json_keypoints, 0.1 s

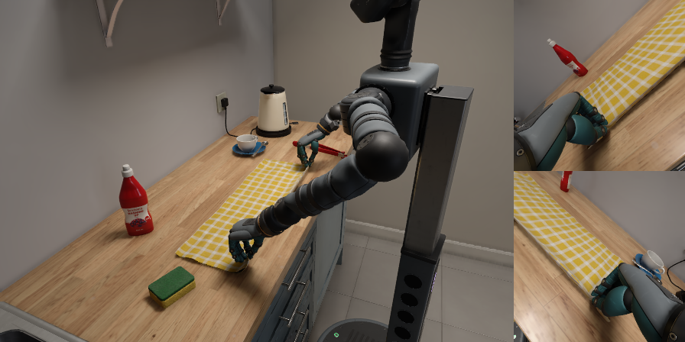R 370 -140 38, -4 12 -99, 88 48 2, 0, tips 14 39 124, 22 50 126, 2 47 125, -12 47 121, -27 49 109. L 255 402 36, 13 1 -99, -99 -4 -13, 0, tips 15 -39 125, 22 -50 125, 4 -49 126, -12 -47 122, -28 -48 109. Camera -202 962 639, 53 -72 -45, -82 -58 -4
{"right": {"points": [374.8, -154.0, 157.3, 360.9, -144.4, 38.0, 378.4, -134.8, 38.4], "thumb": [14.4, 39.3, 124.3], "index": [21.5, 50.1, 125.5], "middle": [2.3, 46.9, 125.3], "ring": [-12.4, 46.9, 121.5], "little": [-27.2, 49.1, 109.1]}, "left": {"points": [239.7, 401.0, 155.1, 245.3, 401.2, 34.8, 265.1, 402.1, 37.4], "thumb": [15.0, -38.7, 124.8], "index": [22.5, -49.6, 125.5], "middle": [4.4, -48.5, 125.6], "ring": [-12.5, -46.6, 121.9], "little": [-27.9, -48.5, 109.3]}}

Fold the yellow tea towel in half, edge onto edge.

{"right": {"points": [366.7, -157.7, 146.0, 350.2, -148.6, 27.1, 367.5, -138.6, 27.2], "thumb": [18.3, 67.8, 110.3], "index": [19.2, 33.5, 118.4], "middle": [4.7, 38.6, 120.5], "little": [-27.1, 49.1, 109.1]}, "left": {"points": [228.5, 398.8, 143.8, 233.3, 399.2, 23.5, 253.1, 399.9, 25.9], "thumb": [18.7, -68.4, 111.3], "index": [18.5, -31.4, 117.4], "middle": [4.8, -40.5, 121.2], "ring": [-12.5, -46.5, 121.9]}}
